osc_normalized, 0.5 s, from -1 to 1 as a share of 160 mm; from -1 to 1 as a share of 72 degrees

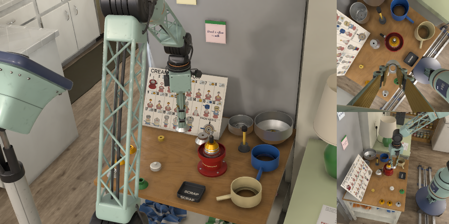R 630 -228 1015, 0 2 -100, -100 2 0, 29. Base. Camera -825 -172 1992, 84 0 -54, -6 -100 -8

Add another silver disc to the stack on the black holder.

[0.034, -0.636, -0.064, 0.000, 0.000, 0.000, 0.74, 0.000, 0.000, 0.000]
